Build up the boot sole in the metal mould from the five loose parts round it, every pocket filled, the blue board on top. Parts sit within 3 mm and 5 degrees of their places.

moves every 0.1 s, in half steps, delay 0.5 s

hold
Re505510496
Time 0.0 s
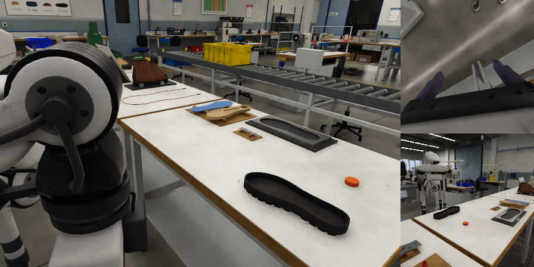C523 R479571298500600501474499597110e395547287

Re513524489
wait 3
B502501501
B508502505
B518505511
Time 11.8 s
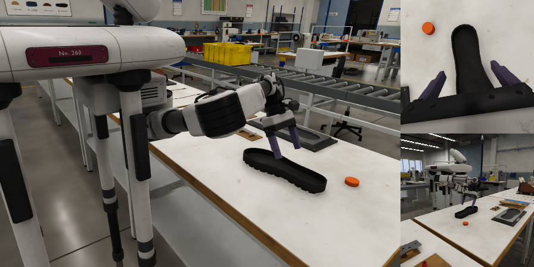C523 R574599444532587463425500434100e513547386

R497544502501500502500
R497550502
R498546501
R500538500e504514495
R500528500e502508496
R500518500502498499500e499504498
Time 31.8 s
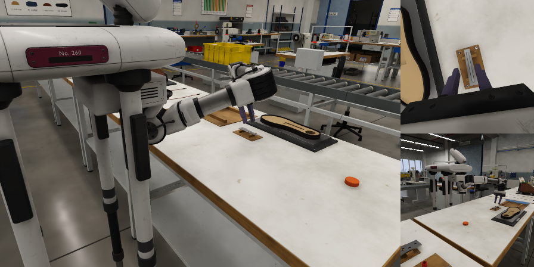C523 R555603525526590464418501443035e547546455

R503522493501500502500
R505532490
R504538488501500502500
R504532491
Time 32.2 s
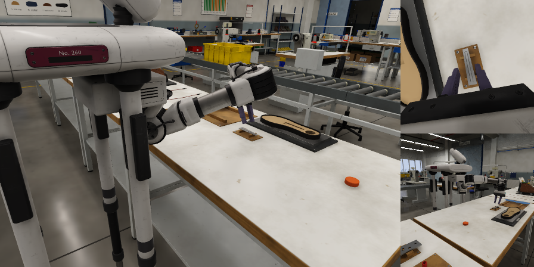C523 R554603525525590464418500443035e547546455

R502518496
hold
hold
R500500500500500500466
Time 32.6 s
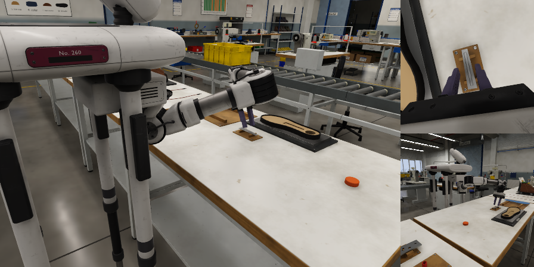C523 R555609523524590465418500443035e548548454

hold
hold
hold
hold
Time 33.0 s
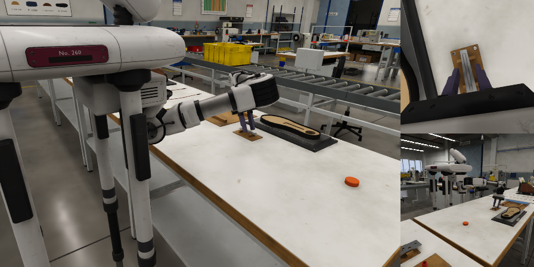C523 R556612522524591465418500443035e549550453

hold
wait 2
R498492501e497490502
R500482500e496486500
R506464501e493482500
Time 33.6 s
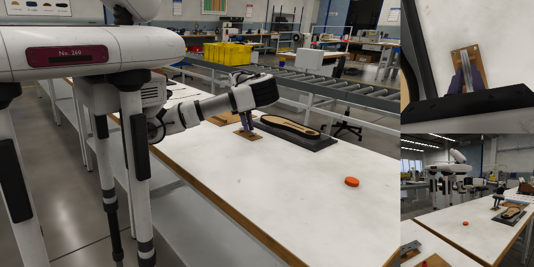C523 R556612522524591465418500443019e549550453

R517452504e491480501
R538444511e491478508
R559446519498498501500e494484520
R587458525e498494530
R607476531499498498500e501506542
R619494534500498496500e503518550
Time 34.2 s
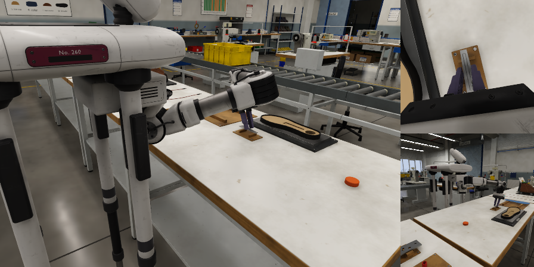C523 R556608522524591465418500443019e548548453

R620508535500496496500e504524562
R609516533
R591520528500498496500
R564518519500498496500
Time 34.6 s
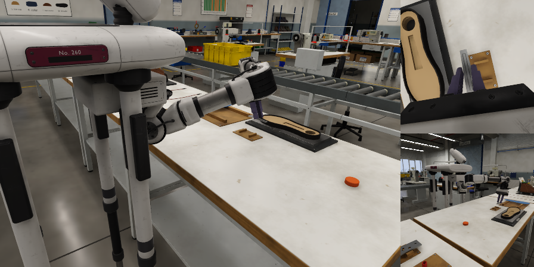C523 R568597526523591465418499442019e547545457

R541514512
R520508506499498498500
hold
hold
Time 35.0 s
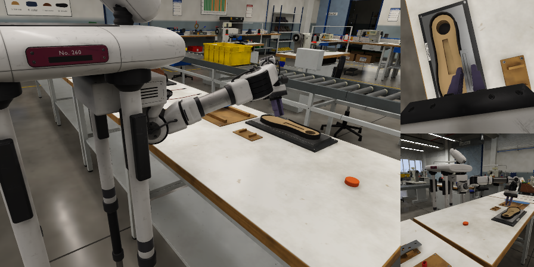C523 R592598534524590465419499441019e547550469

hold
R502508499505500504500
R501518497509500506500
R502524496511500507500
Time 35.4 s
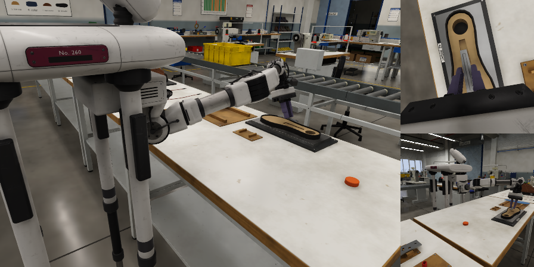C523 R602601536526590465420500440019e547554476

R502522496510500508500
R505518492506500506500
R507516489e504504488
R512510485e501498487
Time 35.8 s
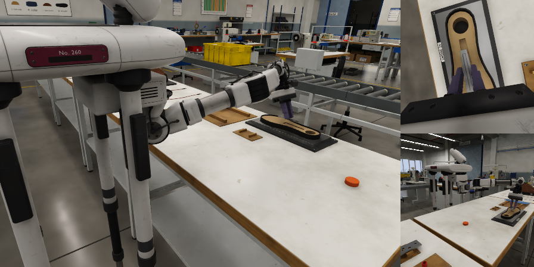C523 R602602536525591466420500440019e548554475

R514502481e501496487
R515500479
R513500480
R510500486
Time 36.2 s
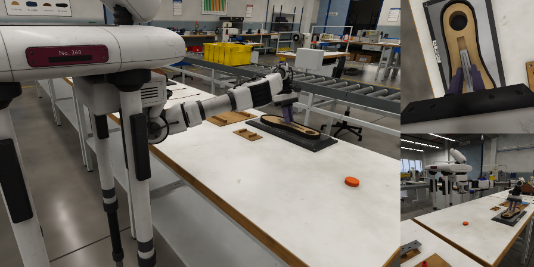C523 R603606535521594472420500440019e549557472

R506500491
R504500495
hold
hold
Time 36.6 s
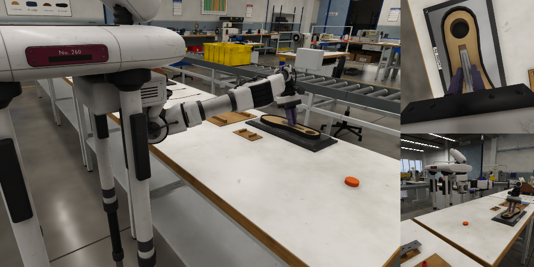C523 R606607531521594472420500440019e550557469

R500500500500500500510
R500500500500500500508
hold
hold
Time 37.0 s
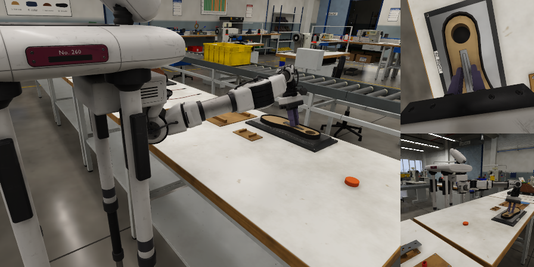C523 R607607529521594472420500440019e550557467

hold
hold
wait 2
R500492500
R501482497
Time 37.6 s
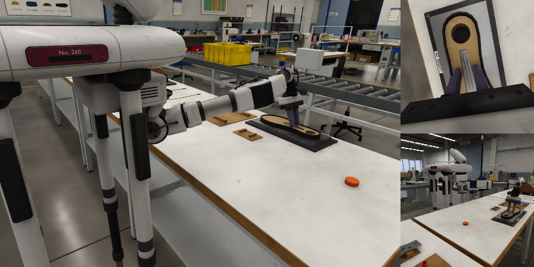C523 R607607529521594472420500440027e550557467

R502470485
R505462463499498498505
R509462433496496498500e496470441
R513466404496494498510e494468416
R518478382495492496500e491474397
R520486371493490497505e484476389
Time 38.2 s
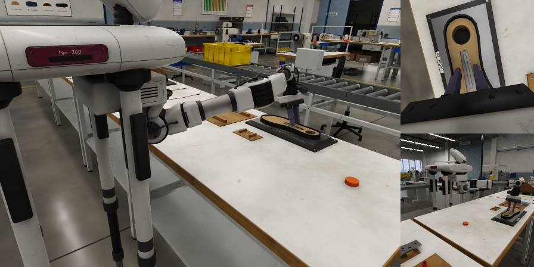C523 R607605529521594472420500440027e550556467

R520494367493490497500
R517496366495490496504
R519502365494490494500e467490396
R520504367494492494505
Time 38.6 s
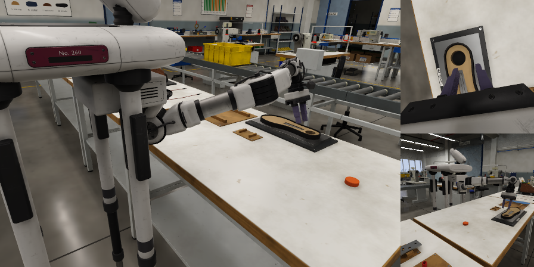C523 R610597513524593471422500437037e549551456

R518508368493492497500e468522404
R518512368495490496505e465532404
R520518367494490494500e458524411
R519518369494492494503e452514421
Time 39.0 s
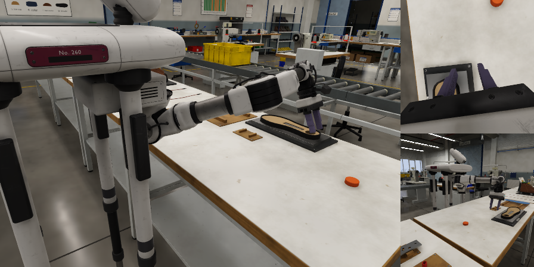C523 R614596485530590469427500431046e545547432

R515520382495492496500e455514434
R514520399495492496500e460514445
R511516427e472512463
R506508454498498497500
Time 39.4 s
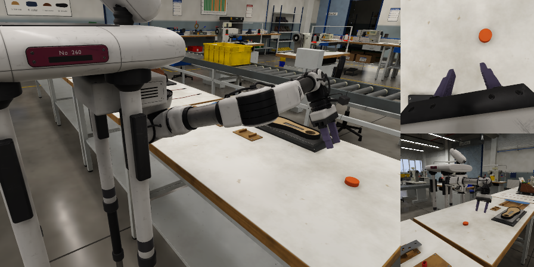C523 R618598456535588468432500426056e537550411

R503504479499498498500
hold
R500500500
hold
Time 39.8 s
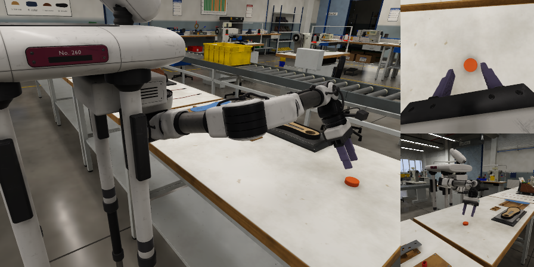C523 R621602433540585467437500423059e528553396

R500502500
R506514501
R509530504501500502500
R511544507
R510548508501502502500
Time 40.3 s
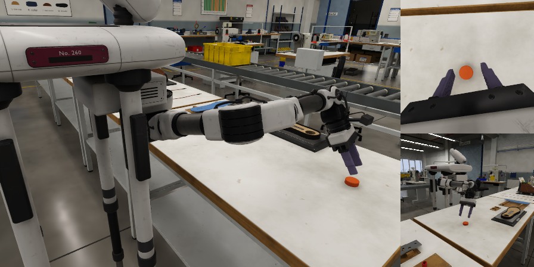C523 R622603429541585467438500422059e526554393

R506536506
R503520501
R500508500
hold
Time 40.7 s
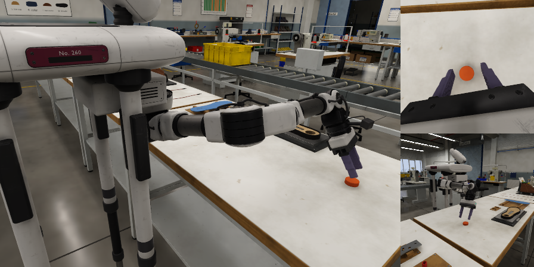C523 R623607429541585467437500422059e527556393

R500500500
R500500500500498500460
R500500500500500500460
R500500500500500500460e498492501
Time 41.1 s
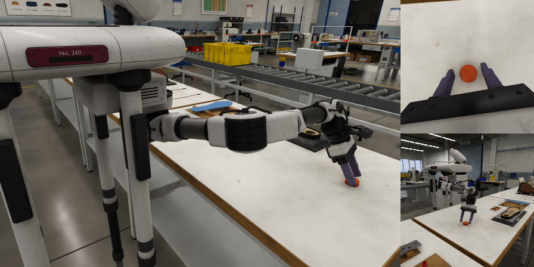C523 R624614430540586467437500423059e529560394

R500500500500500500460
R500498500500500500461
hold
R500500500
hold
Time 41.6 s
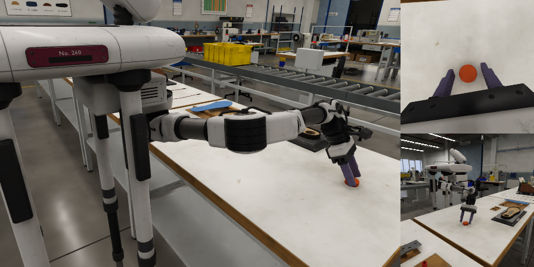C523 R624614430540586467437500422054e529561394

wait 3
R500490500
R500478500
R499458503
R501440509500496500500
R500430531500488500500
R499434558500480500500e502466518
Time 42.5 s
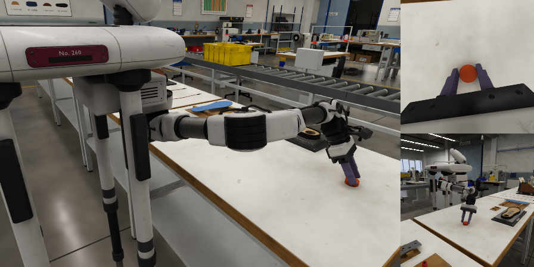C523 R624614430540586467437500422039e529560394

R498450594500468500500e512474526
R499466621500456500500e519486530
R497482637500450500500e527498535
R496488642499448498500e529502538
